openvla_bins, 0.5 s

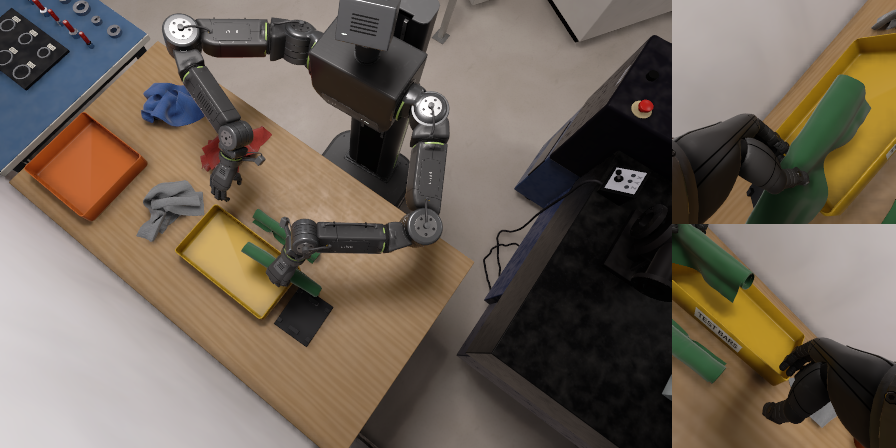R -307 -101 1245, 1 28 96, -58 78 -23, 46, tips 13 10 104, 18 69 105, 4 69 105, -10 69 102, -23 71 92. L -154 135 1166, 1 28 96, 74 -65 19, 22, tips 20 -14 106, 18 -51 108, 3 -48 109, -10 -42 100, -23 -40 92. Base. Camera 2095, 0 -28 -96

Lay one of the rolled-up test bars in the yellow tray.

128 128 128 128 128 128 146 128 128 128 128 128 128 128 128 128 128 128 128 128 128 128 67 111 134 127 131 135 23 128 127 128 128 128 128 128 128 128 128 128 128 128 128 128 128 128 128
